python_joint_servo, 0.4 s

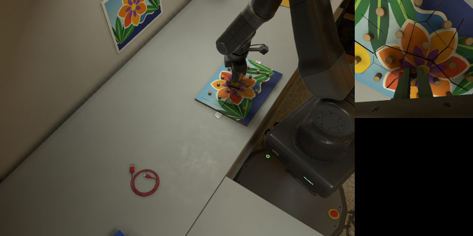R joints 82 41 110 0 28 134, 48 -380 43, 0 0 -100, 59 81 0, 11. Torso joints 468. Base. Camera 653 114 937, -30 -47 -83, -77 63 -8
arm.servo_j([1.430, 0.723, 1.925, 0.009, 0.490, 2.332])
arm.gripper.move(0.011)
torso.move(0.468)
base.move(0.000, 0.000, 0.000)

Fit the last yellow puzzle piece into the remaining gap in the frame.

arm.servo_j([1.429, 0.744, 1.926, 0.009, 0.468, 2.332])
arm.gripper.move(0.000)
